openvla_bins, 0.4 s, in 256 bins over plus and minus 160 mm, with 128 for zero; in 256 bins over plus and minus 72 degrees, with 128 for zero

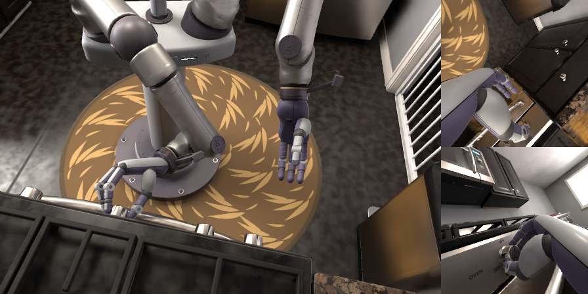R -208 133 680, -25 88 -40, -77 -43 -47, 31, tips 18 29 137, 25 77 138, 6 75 138, -13 70 134. L 163 46 712, -18 87 -45, -18 -48 -86, 72, tips 16 -7 137, 27 -95 138, 6 -96 138, -16 -96 134. Camera 1497, 9 -55 -83

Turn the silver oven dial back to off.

128 128 129 133 106 144 39 129 117 132 129 136 131 128 131 129 128 128 128 128 128 128 128 128 128 173 128 128 128 128 128 128 128 128 128 128 128 128
